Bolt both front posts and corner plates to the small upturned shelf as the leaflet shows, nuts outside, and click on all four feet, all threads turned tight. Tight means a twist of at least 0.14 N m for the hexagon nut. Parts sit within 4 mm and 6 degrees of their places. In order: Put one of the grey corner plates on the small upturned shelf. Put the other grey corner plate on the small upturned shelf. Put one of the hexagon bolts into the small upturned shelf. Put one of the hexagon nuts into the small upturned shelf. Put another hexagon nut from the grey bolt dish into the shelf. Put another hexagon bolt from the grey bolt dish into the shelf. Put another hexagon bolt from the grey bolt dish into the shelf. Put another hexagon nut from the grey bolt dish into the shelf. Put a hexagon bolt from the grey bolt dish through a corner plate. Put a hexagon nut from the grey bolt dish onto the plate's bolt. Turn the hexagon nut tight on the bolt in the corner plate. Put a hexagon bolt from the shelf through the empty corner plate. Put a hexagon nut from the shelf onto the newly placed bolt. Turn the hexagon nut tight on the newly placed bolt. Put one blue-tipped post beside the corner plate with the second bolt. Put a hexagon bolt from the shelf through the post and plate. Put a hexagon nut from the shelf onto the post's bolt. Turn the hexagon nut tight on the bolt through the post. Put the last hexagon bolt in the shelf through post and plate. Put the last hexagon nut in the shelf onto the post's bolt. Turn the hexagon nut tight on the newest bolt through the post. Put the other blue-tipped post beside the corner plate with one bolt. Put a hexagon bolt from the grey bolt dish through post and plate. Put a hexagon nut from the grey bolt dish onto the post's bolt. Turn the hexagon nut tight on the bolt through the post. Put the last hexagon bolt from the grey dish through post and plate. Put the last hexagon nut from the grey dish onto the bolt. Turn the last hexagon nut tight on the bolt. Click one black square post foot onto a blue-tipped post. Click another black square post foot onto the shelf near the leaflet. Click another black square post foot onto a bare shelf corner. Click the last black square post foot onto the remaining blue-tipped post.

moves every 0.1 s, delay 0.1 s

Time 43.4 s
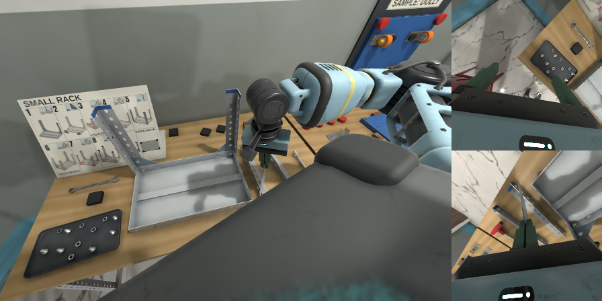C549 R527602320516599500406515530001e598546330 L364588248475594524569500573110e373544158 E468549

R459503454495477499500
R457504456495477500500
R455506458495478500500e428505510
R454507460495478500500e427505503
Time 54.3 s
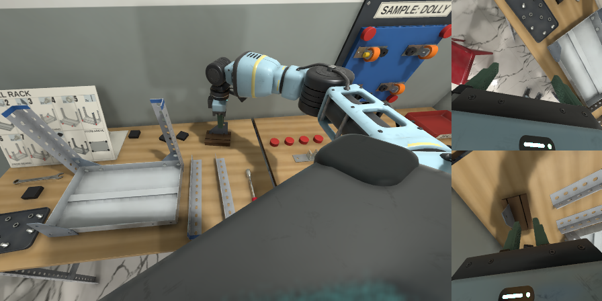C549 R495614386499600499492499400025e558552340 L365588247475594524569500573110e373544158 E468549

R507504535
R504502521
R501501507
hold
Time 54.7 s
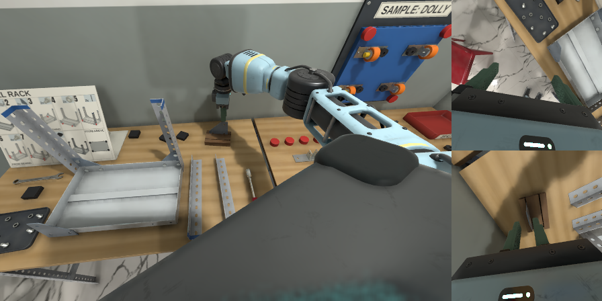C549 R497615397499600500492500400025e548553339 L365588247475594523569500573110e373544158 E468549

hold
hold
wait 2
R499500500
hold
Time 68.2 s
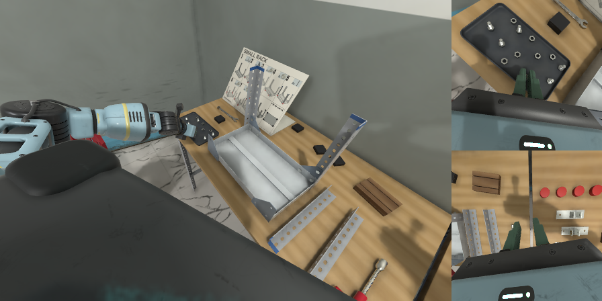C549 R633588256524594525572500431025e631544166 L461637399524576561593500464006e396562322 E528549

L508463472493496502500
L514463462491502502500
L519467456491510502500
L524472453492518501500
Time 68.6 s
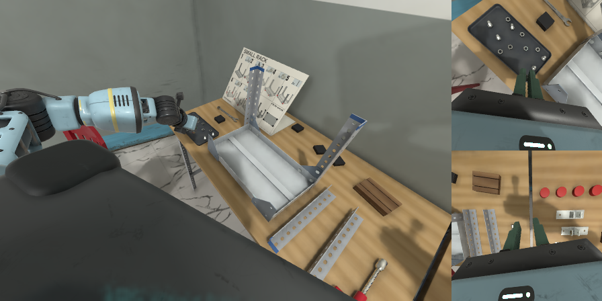C549 R633588256524594525572500431025e631544166 L466622386522583552593499463006e391555320 E528549

L529477450494523499500
L533483449496527497500
L537489450498529495500
L541497453501530494500
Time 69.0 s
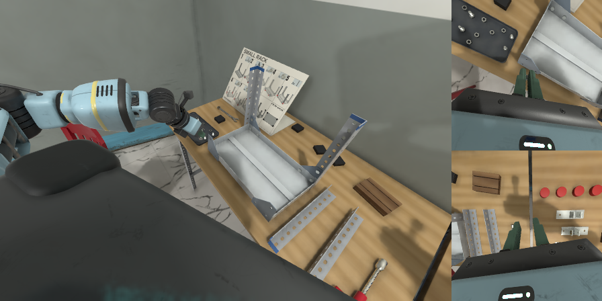C549 R633588256524594525572500431025e631544166 L479613365538585535575494434006e388552318 E528549

L544503456504528493500e508504507
L544511462505522494500e516509512
L543517469505514495500e523513516
L539520478505508497500
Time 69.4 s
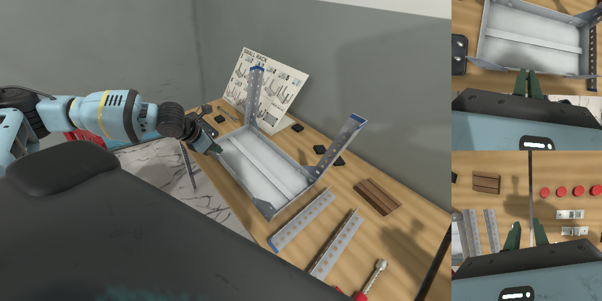C549 R633588256524594525572500431025e631544166 L497615347556580523546493411006e391554320 E528549

L533522485504504498500
L529522491503503499500
L527523494503502499500
L527524496504502499500
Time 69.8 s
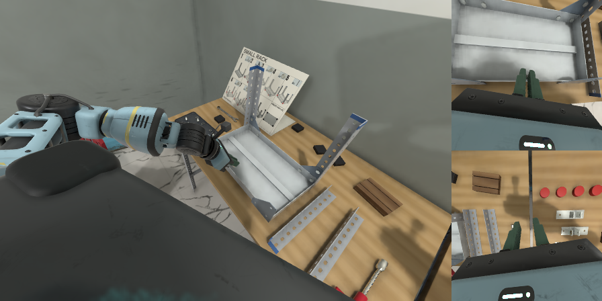C549 R633588256524594525572500431025e631544166 L511624341559577523539497408006e403561326 E528549

L525524497503502499500
L515515498502502499500
L505505499
hold
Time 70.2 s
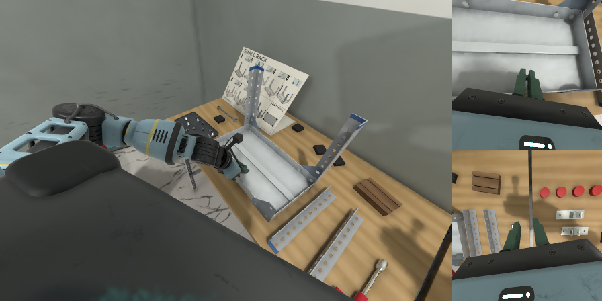C549 R633588256524594525572500431025e630544166 L519632340561575524537500407006e412568328 E528549

hold
L500508501
L501515502
L502518502
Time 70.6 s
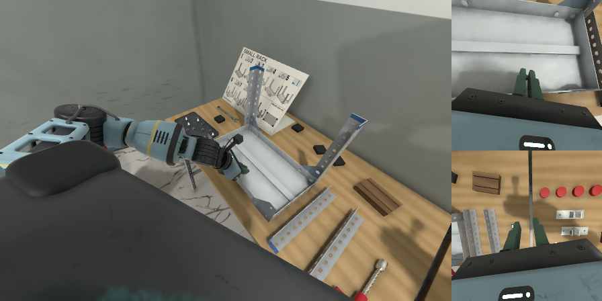C549 R633588256524594525572500431025e631544166 L519635340561575524536500407006e412569328 E528549

L502516502
L501514501500499500500
L501509500
L501504500
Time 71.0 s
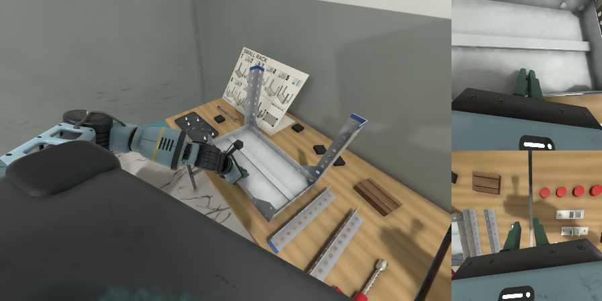C549 R633588256524594525572500431025e631544166 L520641341561575525537500407006e414573328 E528549

L500502500500500500513
hold
hold
hold
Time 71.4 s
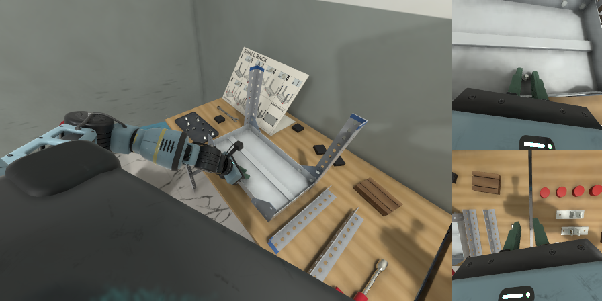C549 R633588256524594525572500431025e631544166 L520642341561575525537500407019e415574328 E528549

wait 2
L502488508500497500503
L505477518500493500500
L508472532499488501500
L508473543498482501500
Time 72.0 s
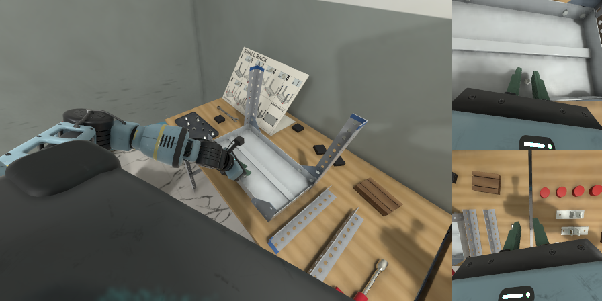C549 R633588256524594525572500431025e631544166 L521637345560575528542500409022e415572329 E528549

L502473552498477501500
L493475555498475500500
L482478554497474500500
L472483552496474499500
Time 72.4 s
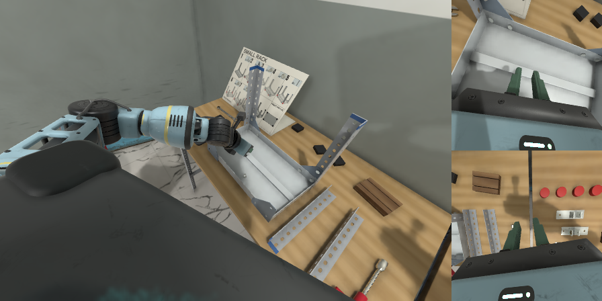C549 R633588256524594525572500431025e631544166 L522626365548577543568498426022e421567332 E528549

L463488549496475499500
L456493545495477499500
L452498539493479500500
L448503535492481500500
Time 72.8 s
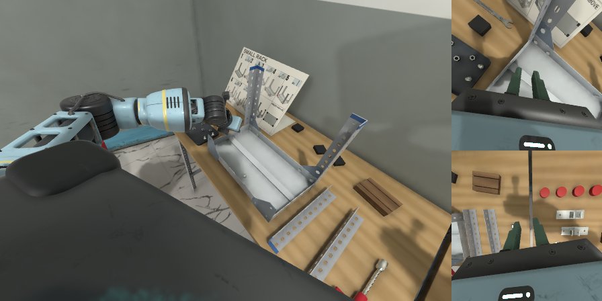C549 R633588256524594525572500431025e631544166 L507620386532579552590493456022e418564332 E528549

L447508531491483500500
L447513528490485502500
L449520526487487504500e500497500
L454525524485488505500
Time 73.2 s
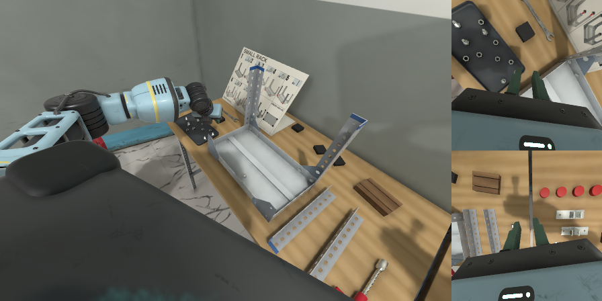C549 R633588256524594525572500431025e631544166 L485623400517586547598490482022e413563330 E528549

L471528520486490507500
L487531514486492508500
L497522507490495506500
hold
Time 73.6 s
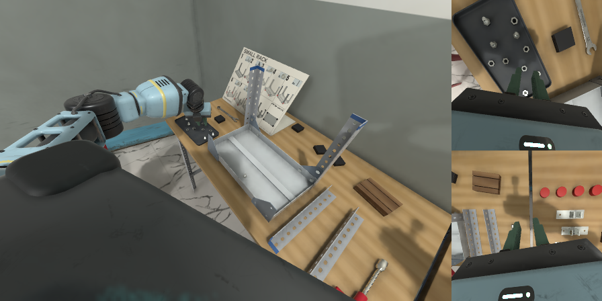C549 R633588256524594525572500431025e631544166 L471635409503596529600497499022e424565333 E528549

hold
hold
L500500501500500501500
L501503501
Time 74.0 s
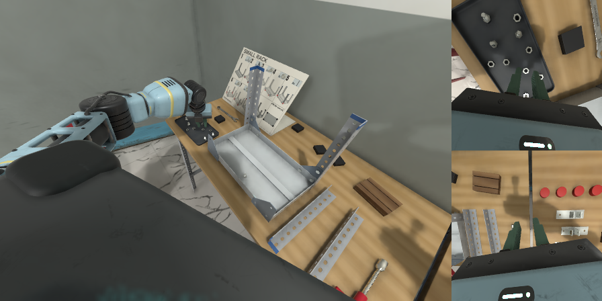C549 R633588256524594525572500431025e631544166 L471637410500597526600499501022e428566334 E528549

L501509500500503500500
L499515499500504500500
L499515500500503500500
L500511501
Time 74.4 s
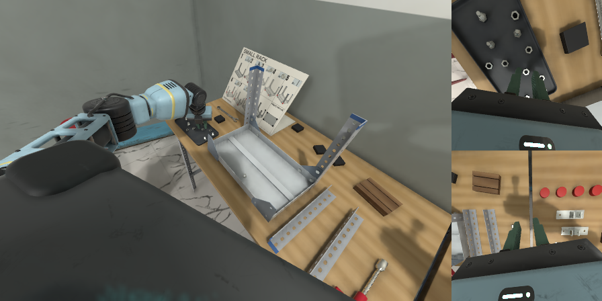C549 R633588256524594525572500431025e631544166 L471640410500597525600500498022e429567333 E528549

hold
L500501500
L500500500501500500478
hold
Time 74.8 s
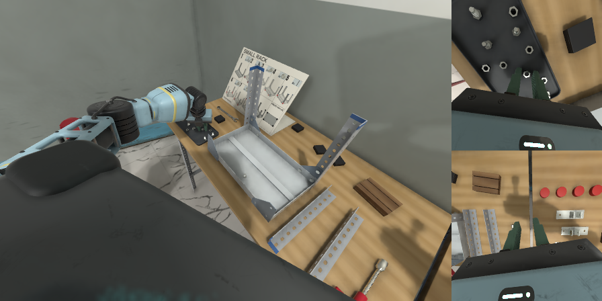C549 R633588256524594525572500431025e631544166 L471643410501597525600500497022e430569333 E528549

hold
hold
hold
hold
L505486498500503499500
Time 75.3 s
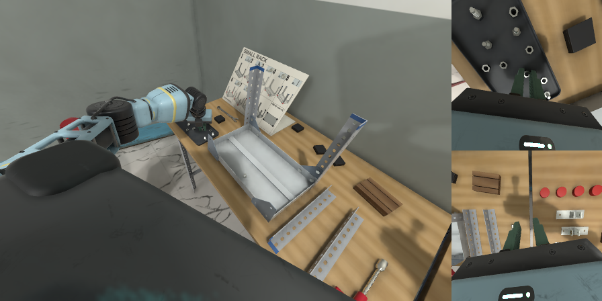C549 R633588256524594525572500431025e631544166 L471643410501596526600500497012e430569333 E528549

L512472494500507499500
L524464486500514498500
L534465477500520497500e488484501
L540468468500523496500e487486500
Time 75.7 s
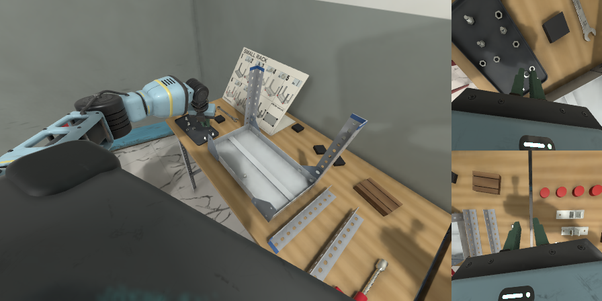C549 R633588256524594525572500431025e631544166 L478632405507596526598498482012e426565333 E528549

L541475461501523496500e489491500
L540485454501523497500e491496499
L538489452501522498500
L537496450501521499500
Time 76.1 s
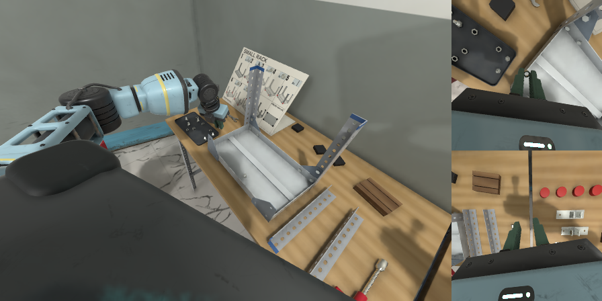C549 R633588256524594525572500431025e631544166 L495622388520595523586494450012e421561333 E528549

L536503449501520500500
L535509448502518500500
L533514449502517501500
L531519452501515502500
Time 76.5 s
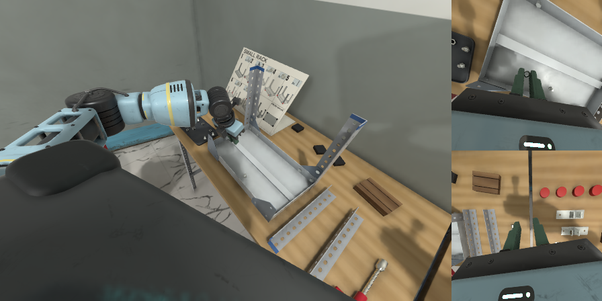C549 R633588256524594525572500431025e631544166 L511624366526595519568496427012e423563333 E528549

L529522457500512503500e524510502
L525524465500506503500e526510501
L521524473499500503500
L514525482499498503500
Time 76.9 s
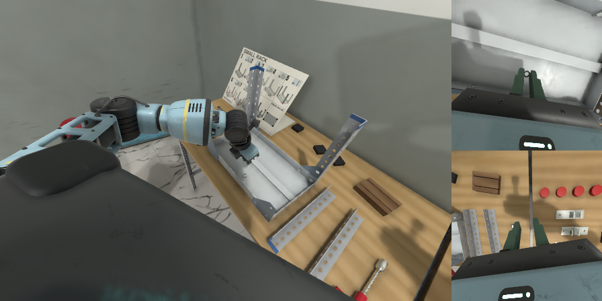C549 R633588256524594525572500431025e631544166 L522634349524596516558499418012e432567334 E528549

L508525490500498502500
L503521496
L501515499
L500508500
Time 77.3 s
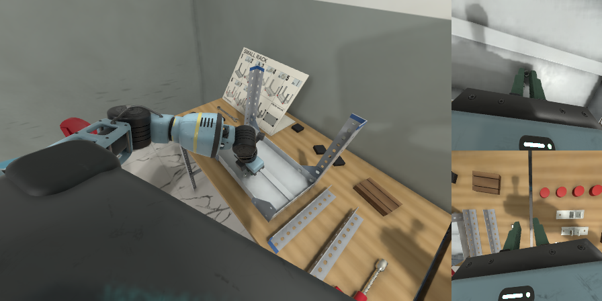C549 R633588256524594525572500431025e631544166 L525643345521597516560500420012e439573333 E528549

L500503500500500500510
L500502500499500500508
hold
hold
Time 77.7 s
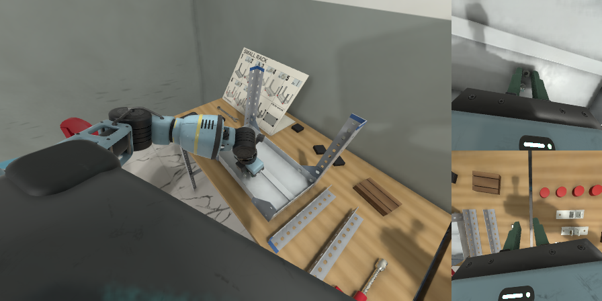C549 R633588256524594525572500431025e631544166 L525645345521597515560500420020e439574332 E528549

hold
hold
L498491506500499500500
L495482512499498500503
L489476523497497501500
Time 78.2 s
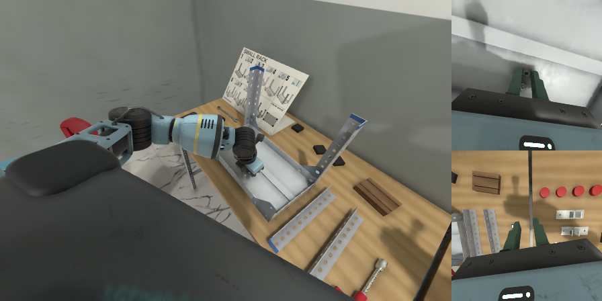C549 R633588256523594525572500431025e631544166 L525644346521597515560500420020e439573333 E528549

L483478532496496502500
L478477542496494501500
L474478547497493501500
L471478550499492500500
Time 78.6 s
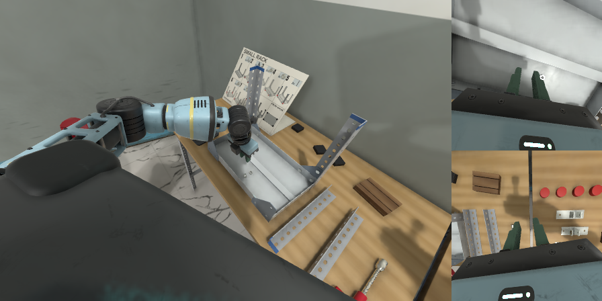C549 R633588256524594525572500431025e631544166 L518634359518598512565497424023e435567334 E528549

L470480550500492500500
L468484551502490500500e490488502
L467488551504488499500e490490501
L464494551507486497500e487495499
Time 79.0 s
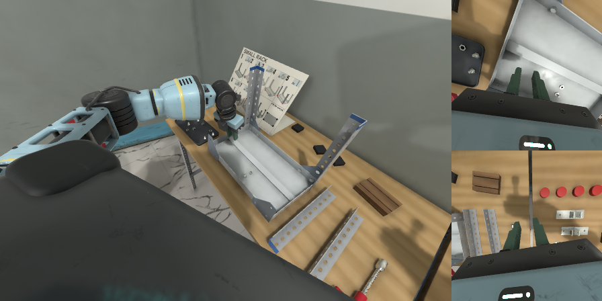C549 R633588256524594525572500431025e631544166 L506625380517598514574497433023e430562335 E528549

L463499550510484496500
L463511544511482495500
L466521536512482495500
L472527524511486496500
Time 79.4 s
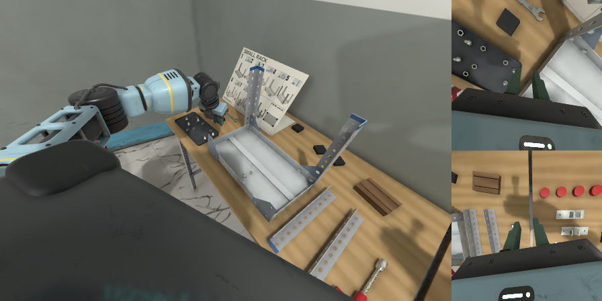C549 R633588256524594525572500431025e631544166 L490625401517594530588499452023e424562334 E528549

L479528513509491497500
L488519505505496498500
L497508501502499499500
hold
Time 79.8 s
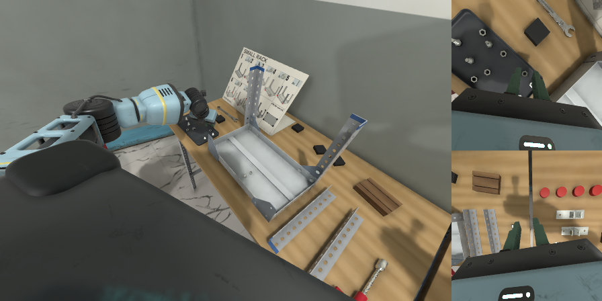C549 R633588256524594525572500431025e631544166 L481635408516589543594500465023e419567331 E528549

hold
L500509500
L500518501
L500520500
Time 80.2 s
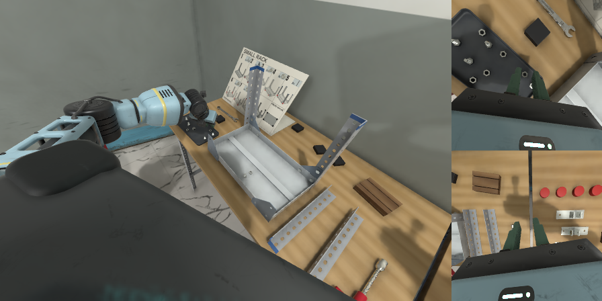C549 R633588256524594525572500431025e631544166 L481637409516588544594500465023e420568331 E528549

L501514500
L500508500
hold
hold
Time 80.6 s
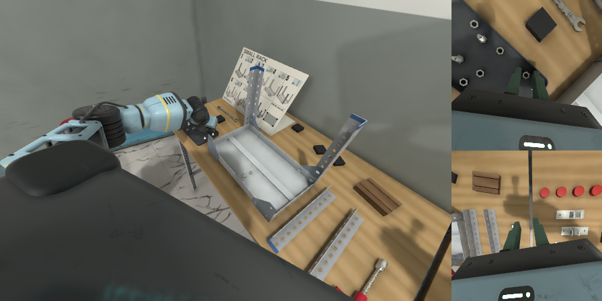C549 R633588256524594525572500431025e631544166 L481643408516588544594500465023e422571331 E528549

L500500500500500500477
hold
hold
hold
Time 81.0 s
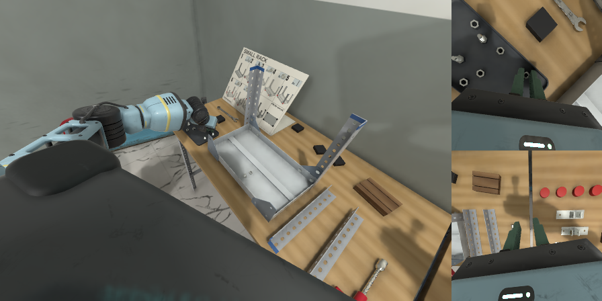C549 R633588256524594525572500431025e631544166 L481643409516588544594500465013e422571331 E528549

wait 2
L503486499500502500500
L508471497499504500500
L516461490498510500500e493480504
L524461479497516500500
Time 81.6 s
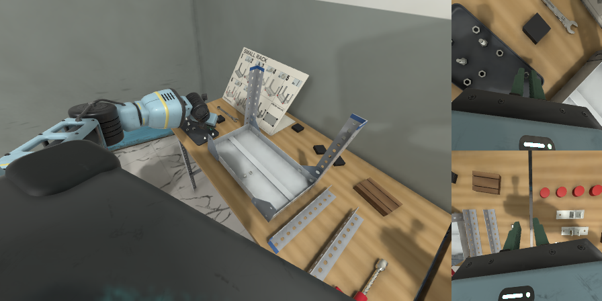C549 R633588256524594525572500431025e631544166 L482637408518588543593500462012e420568331 E528549

L529466466497520500500
L531474456498522499500
L530487448499521499500
L529496445499519499500
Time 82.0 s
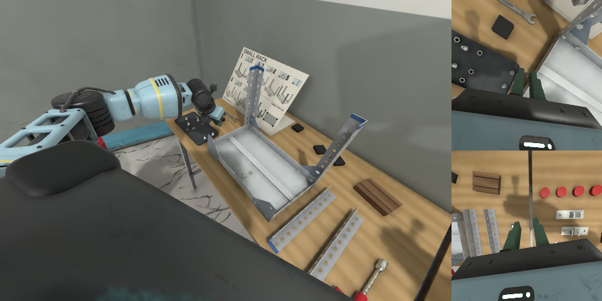C549 R633588256524594525572500431025e631544166 L494623394528590534579498439012e416562332 E528549

L529505444500518499500
L529512446501517499500
L529519449501514499500e506509500
L530522455502511499500e513511501
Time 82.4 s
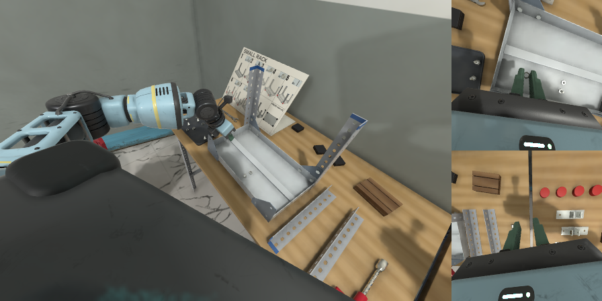C549 R633588256524594525572500431025e631544166 L506624371537589525560498420012e414564331 E528549

L529524464
L526526473501501500500
L518527484501499500500
L510525493501499500500
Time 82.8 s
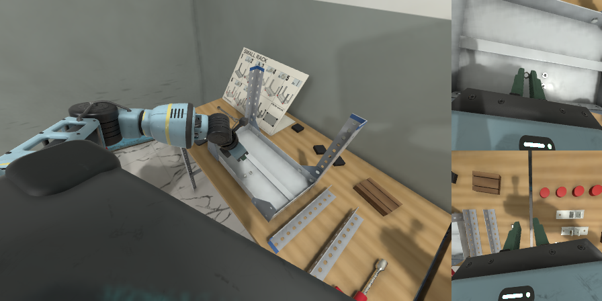C549 R633588256524594525572500431025e631544166 L518635355540589523551499414012e422570331 E528549

L504520497
L501515499
L500508500
L500503501500500500510
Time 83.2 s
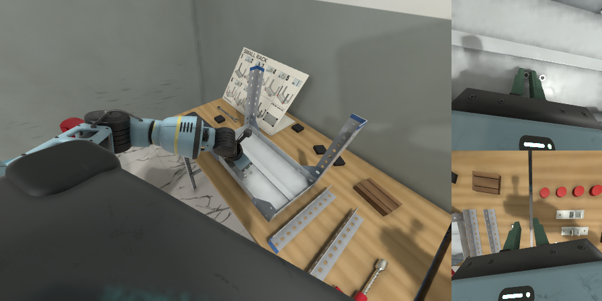C549 R633588256524594525572500431025e631544166 L521643353540588524552500415012e425575330 E528549

L500500500500500500508
hold
hold
hold
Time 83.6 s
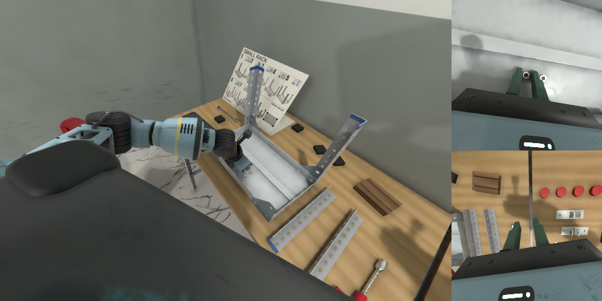C549 R633588256524594525572500431025e631544166 L521644353540588524552500415020e425575330 E528549

hold
L503486499505499498500
L506473498511499496500
L508466496518498494500
L508467493523497492500
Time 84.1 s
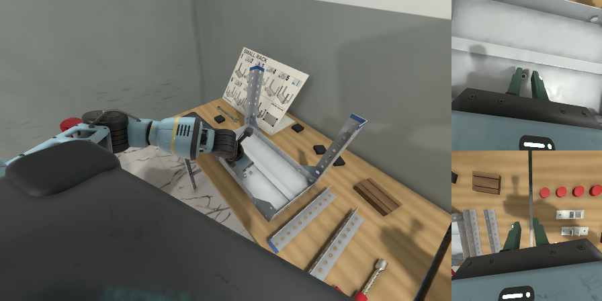C549 R633588256524594525572500431025e631544166 L523637352543584534553507416020e424574330 E528549

L502469492526497490500
L493472492526497490500
L482477492526497490500
L473481492525497490500
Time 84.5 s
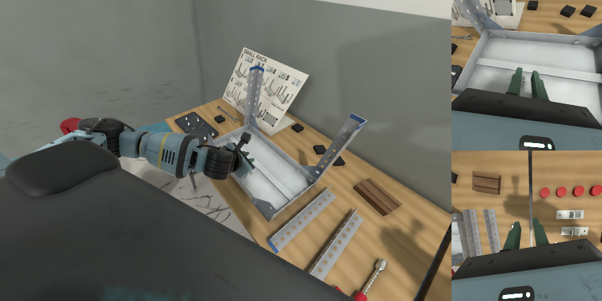C549 R633588256523594525572500431025e631544166 L522624349551558563559529425020e420578328 E528549

L464487493523498491500
L457491493522500492500
L450497494521502493500
L446502496519505495500e451485476
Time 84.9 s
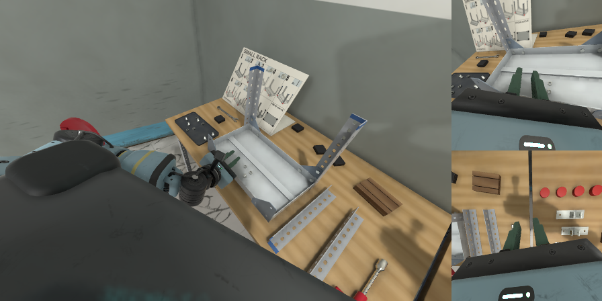C549 R633588256523594525572500431025e631544166 L506618345556527578565544438020e406582320 E528549

L443506498515506497500e453476477
L443509501511506498500
L444512505507507499500
L445515510502508501500
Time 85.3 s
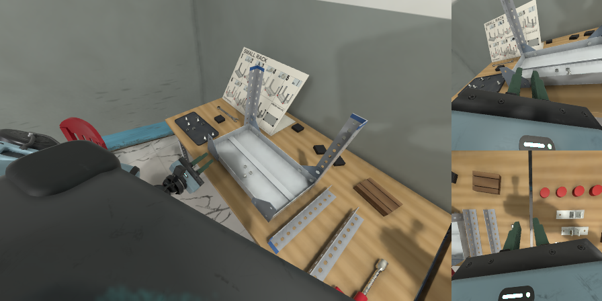C549 R633588256523594525572500431025e631544166 L482620345564509576562553442020e386573310 E528549

L449517516497509502500
L455518522493509503500
L465518527488509505500
L475516530485509505500
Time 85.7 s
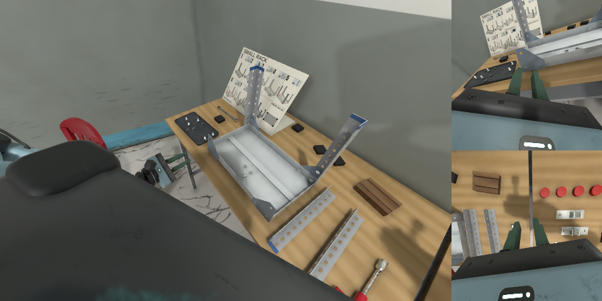C549 R633588256524594525572500431025e631544166 L461628352573516566552551431020e375561302 E528549

L487512530485508505500
L496509528486507504500
L503505525487505504500
L506504523488504503500
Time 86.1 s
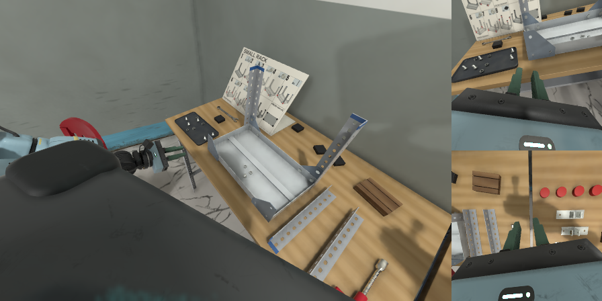C549 R633588256524594525572500431025e631544166 L456633365578534552539538416020e374557302 E528549

L508503520490503503500
L509502519491503503500
L511501519491503502500
L512501519490503502500e518495521
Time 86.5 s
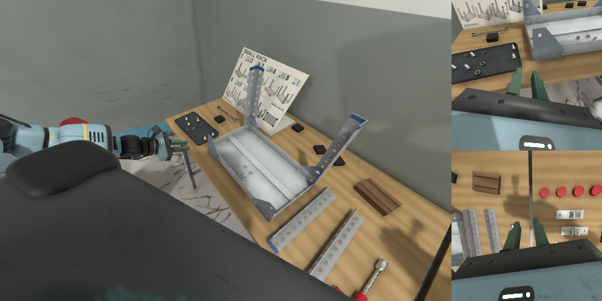C549 R633588256524594525572500431025e631544166 L460634374579544543534527410020e378558306 E528549

L515501520490503502500e524489526
L518499523489502503500e530485530
L521499524489502504500e534483530
L522498524489502504500
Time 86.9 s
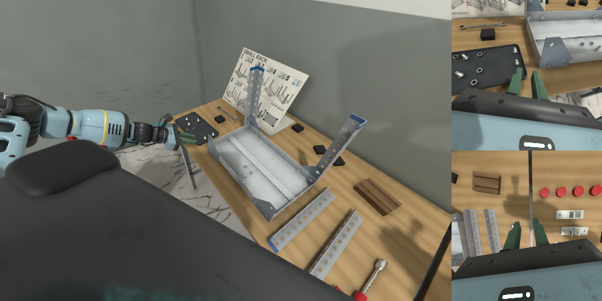C549 R633588256524594525572500431025e631544166 L467634383579553532529514405020e388555317 E528549

L523498524489501504500
L522498523489501503500
L514499514493501502500
hold
